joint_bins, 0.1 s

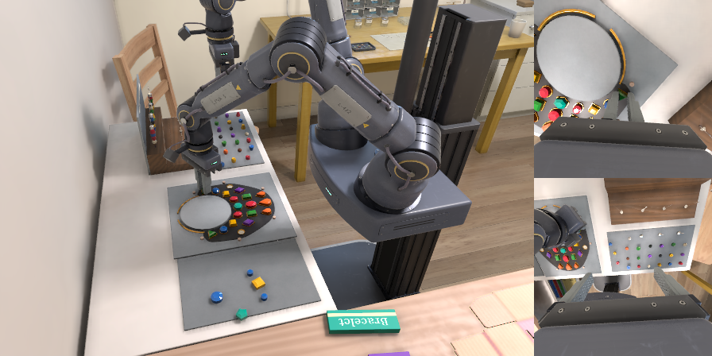R joints -12 12 6 98 -21 77 24, 407 -179 1034, 0 0 -100, 0 -100 0, 110. L joints -28 57 -2 81 -21 53 70, 498 -29 821, 0 0 -100, 47 -88 0, 15. Torso joints 463. Camera 555 830 1497, -21 -77 -61, -97 26 0

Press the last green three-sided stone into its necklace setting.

128 128 128 128 128 128 128 255 128 126 128 128 128 130 128 71 128
